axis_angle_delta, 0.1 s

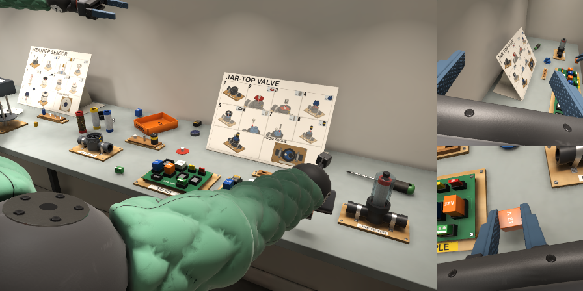R 764 -650 85, 65 30 -70, 41 -91 0, 27. L 743 154 482, 63 -76 -16, -77 -60 -21, 110. Base. Camera 137 -977 577, 62 64 -44, 72 -69 1

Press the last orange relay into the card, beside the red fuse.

right position: -0.4 2.6 1.3; rotation: 0.00 0.00 -1.00 8.0; gripper: 0.0
left position: 0.0 0.0 0.0; rotation: -0.98 -0.12 0.13 0.1
base: 0.0 0.0 0.0
